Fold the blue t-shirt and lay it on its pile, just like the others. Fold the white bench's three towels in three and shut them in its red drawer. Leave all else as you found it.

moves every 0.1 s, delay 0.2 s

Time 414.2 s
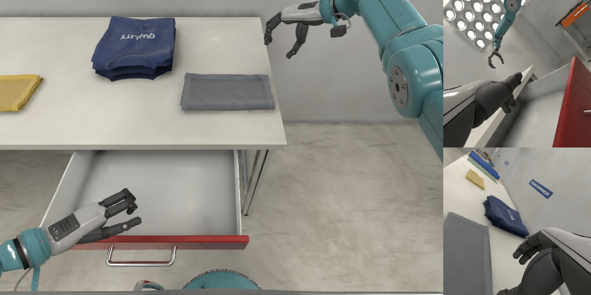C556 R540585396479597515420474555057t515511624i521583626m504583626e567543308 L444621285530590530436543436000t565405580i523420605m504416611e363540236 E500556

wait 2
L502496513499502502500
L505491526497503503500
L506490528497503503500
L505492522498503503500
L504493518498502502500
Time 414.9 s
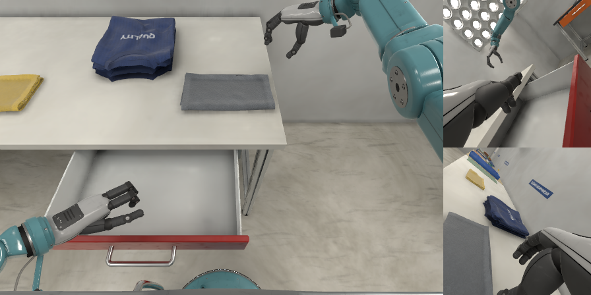C556 R540585396479597515420474555057t515511624i521583626m504583626e567543308 L445619292528592527434539436000t565405580i523420605m504416611e364542237 E500556

L504493518498501502500
L505494519498501502500
L505494521498502502500
L505494523498503502500
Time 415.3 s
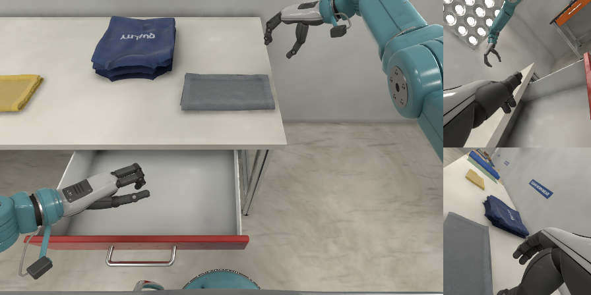C556 R540585396479597515420474555057t515511624i521583626m504583626e567543308 L446616299526593524431536437000t565405580i523420605m504416611e364545239 E500556

L505494523498503502500
L507492527498503503500
L509489535497503504500
L510487540496503503500
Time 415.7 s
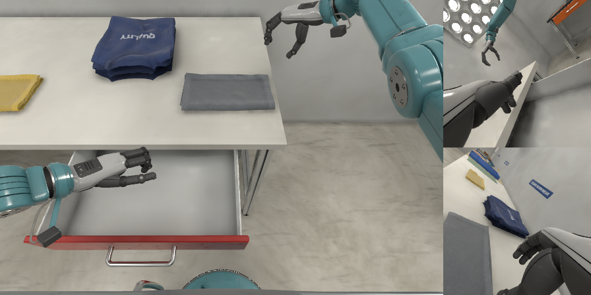C556 R540585396479597515420474555057t515511624i521583626m504583626e567543308 L448614308524595521428532439000t565405580i523420605m504416611e365550244 E500556

L511485540497502502500
L511484538499501501500
L511483537
L510483536
